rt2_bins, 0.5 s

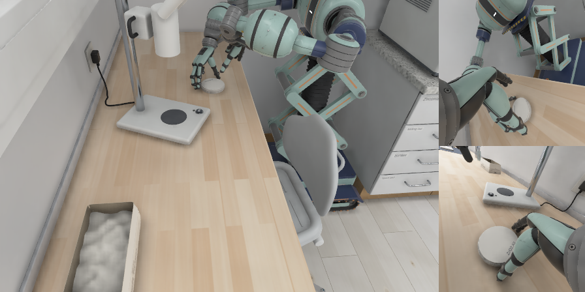R 569 186 867, -18 25 -95, 78 62 2, 96, tips 15 -12 123, 23 106 124, 6 106 125, -10 40 66. L 495 295 1000, 26 -19 -95, 57 82 0, 96, tips 15 12 123, 23 -105 125, 6 -106 126, -10 -40 66. Camera 648 1326 1511, -9 -75 -66, -100 10 2

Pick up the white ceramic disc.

0 124 134 128 128 128 128 0 128 128 128 128 128 128 128 128 128 128 128 128 128 128 128 128 128 128 1 128 128 128 128 128 128 128 128 128 128 128 128
